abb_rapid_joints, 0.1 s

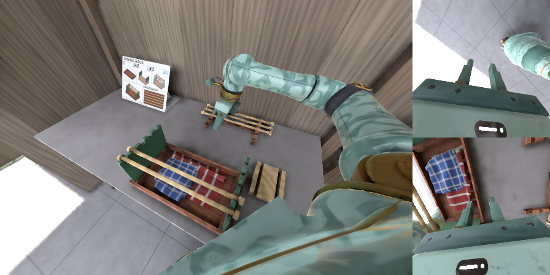R joints 75 61 -67 110 119 -103 43, 456 -271 241, 10 20 -97, 59 -80 -10, 34. L joints 111 96 -104 112 127 -114 28, 330 506 254, 0 1 -100, -42 -91 0, 36. Torso joints 396. Base. Head -28 48. Camera 116 -37 611, 59 -31 -74, -47 -88 0
T_ROB_R: MoveAbsJ [74.7,60.8,-67.2,109.9,118.8,-103.4,43.4], vmax, fine, tool0;
T_ROB_R: g_MoveTo 33.8;
T_ROB_L: MoveAbsJ [111.3,96.1,-104.0,111.7,126.9,-114.3,28.4], vmax, fine, tool0;
T_ROB_L: g_MoveTo 35.9;
Set_torso [396.1];
Set_base [0.0,0.0,0.0];
Set_head [-27.9,47.9];

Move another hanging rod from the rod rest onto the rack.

T_ROB_R: MoveAbsJ [74.5,62.2,-65.6,102.2,118.2,-104.4,34.4], vmax, fine, tool0;
T_ROB_L: MoveAbsJ [111.3,96.1,-104.0,111.7,126.9,-114.4,28.5], vmax, fine, tool0;
